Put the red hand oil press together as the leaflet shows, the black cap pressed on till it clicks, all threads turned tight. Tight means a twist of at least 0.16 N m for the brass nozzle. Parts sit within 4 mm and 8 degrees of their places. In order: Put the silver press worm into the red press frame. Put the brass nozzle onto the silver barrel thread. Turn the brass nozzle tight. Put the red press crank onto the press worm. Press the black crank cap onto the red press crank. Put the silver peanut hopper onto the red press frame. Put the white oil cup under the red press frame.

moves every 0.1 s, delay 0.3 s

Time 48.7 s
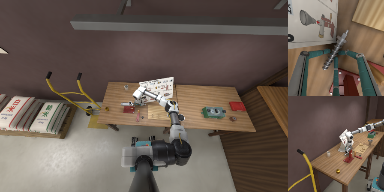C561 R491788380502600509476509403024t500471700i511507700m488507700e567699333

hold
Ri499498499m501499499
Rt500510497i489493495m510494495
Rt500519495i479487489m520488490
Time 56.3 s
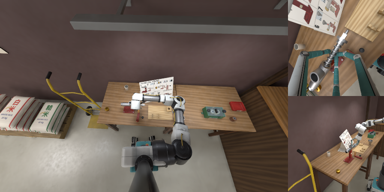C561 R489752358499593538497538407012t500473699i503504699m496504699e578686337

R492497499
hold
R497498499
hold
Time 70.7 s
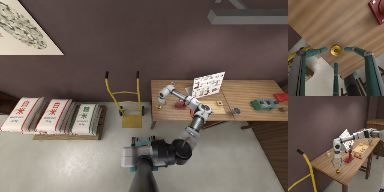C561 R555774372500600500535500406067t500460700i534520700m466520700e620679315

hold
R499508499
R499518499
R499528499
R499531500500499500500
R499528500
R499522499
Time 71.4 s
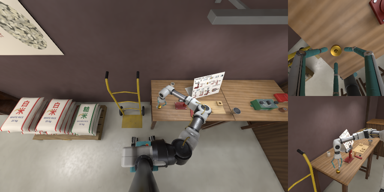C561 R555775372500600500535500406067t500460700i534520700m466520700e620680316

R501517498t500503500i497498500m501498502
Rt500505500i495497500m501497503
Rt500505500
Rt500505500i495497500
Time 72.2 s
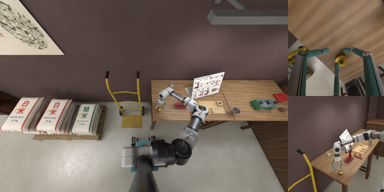C560 R554784373498600498536499407057t500466700i529517700m470520695e618685318

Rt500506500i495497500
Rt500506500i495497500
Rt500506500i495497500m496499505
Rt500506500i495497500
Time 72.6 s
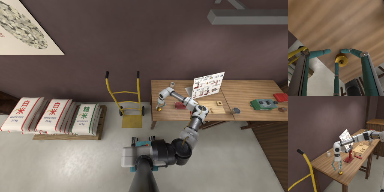C560 R554784373497600498536499407047t500473700i523513700m469521695e618685318

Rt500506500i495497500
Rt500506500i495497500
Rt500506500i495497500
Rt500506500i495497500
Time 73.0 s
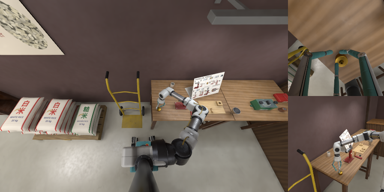C560 R554784373497600498536499407038t500481700i517510700m469521695e618685318

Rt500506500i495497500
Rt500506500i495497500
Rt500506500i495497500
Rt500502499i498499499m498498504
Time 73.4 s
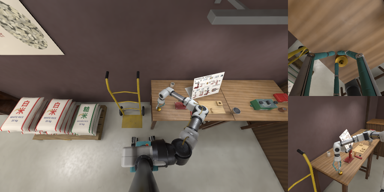C561 R554784373497600498536499407028t500489700i511506700m469521695e618685318

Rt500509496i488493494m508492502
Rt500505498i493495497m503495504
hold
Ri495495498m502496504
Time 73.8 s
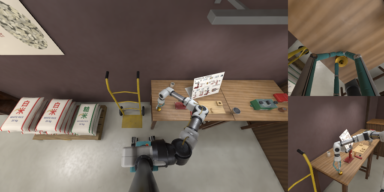C561 R554784373497600498536499407020t500495700i505504700m469521695e618685318

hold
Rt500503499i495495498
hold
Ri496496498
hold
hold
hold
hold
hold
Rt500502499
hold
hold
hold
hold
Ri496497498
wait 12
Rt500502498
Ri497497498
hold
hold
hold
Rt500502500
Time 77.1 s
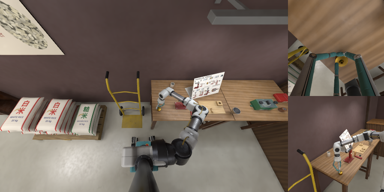C560 R554784373497600498536499407018t500496698i504505699m470520695e618685318

hold
hold
Rt500502499
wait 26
Ri497498499
hold
hold
hold
hold
hold
hold
hold
hold
hold
hold
hold
hold
hold
Ri497497498
hold
hold
Ri497497499
hold
hold
hold
hold
hold
hold
hold
hold
hold
hold
hold
hold
hold
hold
hold
R503504500t500501500
R503495499t500490501i507503500m500497504
R502483495t500473501i522512501m497499504
R499474489t500465501i530517501m497500503
R496471480t500475500i524513500m497502501
R494476475i512506500
R495485476t500498500i503501500
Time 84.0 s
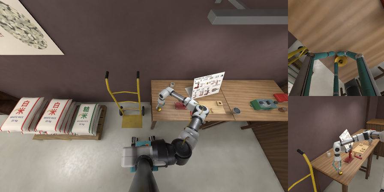C561 R555783372499600498536499407033t500483699i512509699m468518698e619684316

R495490481e508493494
R497494488500501500500
Rt500501500
Ri500499500
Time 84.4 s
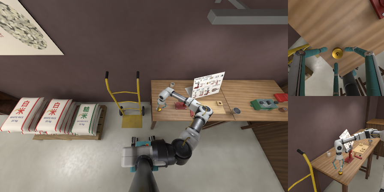C561 R553775365500600500536500407069t500458699i536521700m465520699e622680313

hold
hold
hold
hold
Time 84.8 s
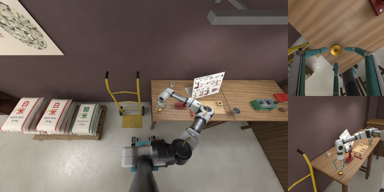C561 R553774362500600500535500406068t500459700i535521700m465520699e623679313

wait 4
R499509499
R499519499
R499529499
R499531500
R500529499
R500522499
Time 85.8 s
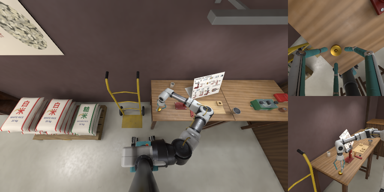C561 R553776362500600500535500406068t500459700i536520700m465520699e623680313

R499513498
hold
R499501499
Rt500503500i497498500m502498500
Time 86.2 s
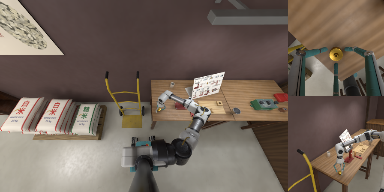C561 R553786362500600500535500406068t500459700i535520700m465520699e621684313

Rt500505500i495497500m504497500
Rt500505500
Rt500505500i495497500m504498500
Rt500505500i495497500m504498500
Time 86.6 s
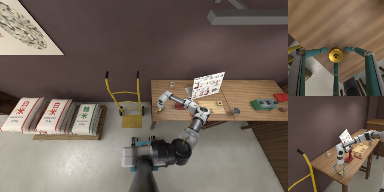C561 R553788362500600500535500406067t500460700i535520700m465520699e620685313

Rt500505500i495497500m504498500
Rt500505500i495497500m504498500
Rt500505500i495497500m504498500
Rt500500499i499500500m504498500
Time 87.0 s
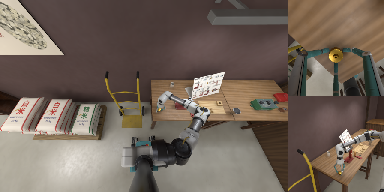C561 R553788362500600500535500406054t500467700i528516700m470517700e620685313

Rt500499500i500500499m504497500
Rt500512497i485491495m513492496
Rt500525493i470482489m526485490
Rt500533489i459477483m538479483
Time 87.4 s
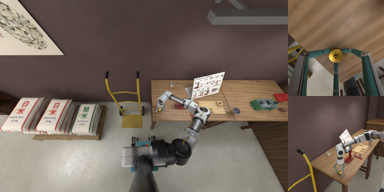C561 R553788362500600500535500406047t500470700i526515700m474515700e620685313

Ri461477483
Rt500530490i461476483m538478483
hold
hold
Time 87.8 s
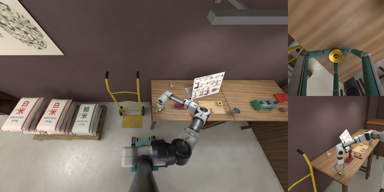C561 R553788362500600500535500406043t500473699i524515699m476514699e620685313

R499490499
R499480500501499500500
R497466505502499502500
R494458512505498506500
R488457529510495512500
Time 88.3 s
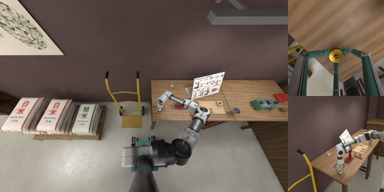C561 R553787362500600500535500406042t500473698i524515699m476514699e620685313

R484460546516492519500
R483463559520488522500
R487465565522486522500e513500485
R492465568525483520500e509503488
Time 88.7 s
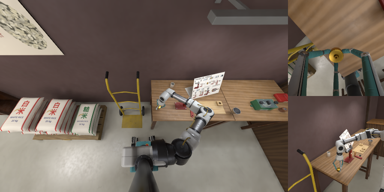C561 R551777366494600505537507407042t500473698i524515699m476514699e624681311

R498466569527481518500
R504467567528479516500m538479483
R508468564530479514500
R509468558532481514500
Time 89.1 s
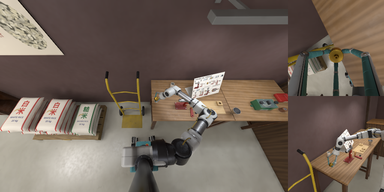C561 R544765388468592524545537419042t500473698i524515699m476514699e627680307

R508466551534484514500
R507459542535489517500
R506456534537494518500
R509465532537506512500
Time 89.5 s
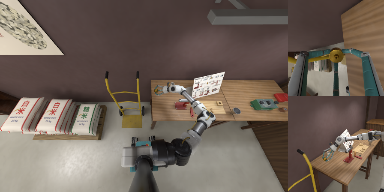C561 R544752413443571541552570452042t500473698i524515699m477514699e627686305

R515478532536520504500
R518488530533530496500
R520493525531534492500
R521495517530535488500
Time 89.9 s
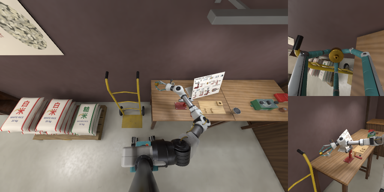C561 R545738425430543557541590483042t500473698i524515699m477514699e624700298

R520497510529535485500e464549481
R519499501526535481500e461546485
R516501492523535478500
R514505482518536475500
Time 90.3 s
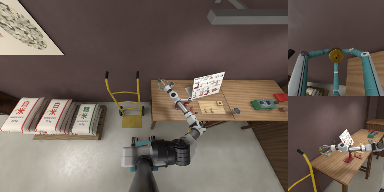C561 R554735437458520588544590501042t500473698i524515699m477514699e619713291

R514509475513537472500
R514513467507538472500t500528491m539479483
R516515461502539473500
R518516456497540477500
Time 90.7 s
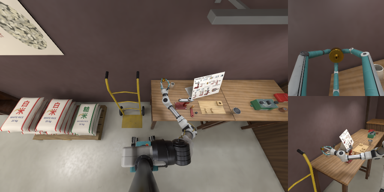C561 R565735436503498600567574500042t500473698i524516699m476514699e607727286

R519515452494542481500
R520515449491544486500
R521515446490545490500
R520514444489546494500
